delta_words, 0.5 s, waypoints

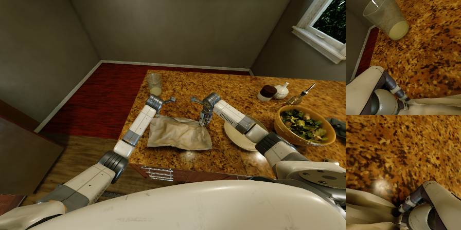R 189 663 433, -21 88 -42, 37 47 80, 0, tips 14 41 126, 20 50 125, 4 48 126, -12 47 122, -28 49 109. L -104 622 467, 5 99 -11, 37 -12 -92, 0, tips 9 -42 125, 17 -48 124, 6 -45 62, -10 -43 56, -22 -42 51. Base. Head -9 53. Camera 1598, 0 80 60, 100 0 0

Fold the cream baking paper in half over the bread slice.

R right 2 down 5 near 2 tipnear 1t502523491i499489495m500494496r500500500l500501500 L left 2 down 12 near 2 tipnear 3 ccw 1 tipright 1t507482494i501512495m500500500r500500500l501502501 B500500500 E499500
